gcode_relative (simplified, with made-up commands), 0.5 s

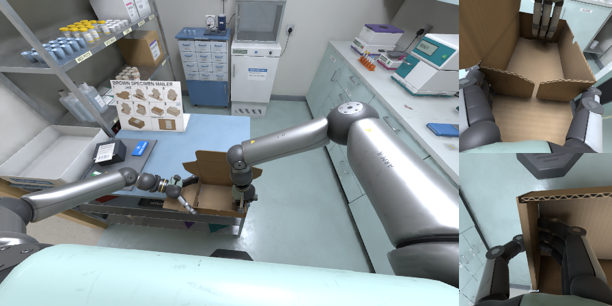R 391 -42 873, -1 -14 -99, 1 99 -14, 4, tips 0 -11 141, 23 10 143, 0 10 143, -23 10 143. L 403 169 877, 0 -92 -39, -100 -3 6, 126, tips 0 86 138, 23 -82 142, 0 -81 142, -23 -81 143. Base. Head 5 52. Camera 127 8 1549, 62 5 -78, 8 -100 0

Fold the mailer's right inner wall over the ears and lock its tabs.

T1 G91 G1 X0.3 Y0.7 Z-3.1 A-0.4 B-0.3 C0.1 S0.0
T2 M100 (thumb) 0.0 1.9 -0.6
T2 M100 (index) 0.0 -1.0 0.5
T2 M100 (middle) 0.0 -1.0 0.6
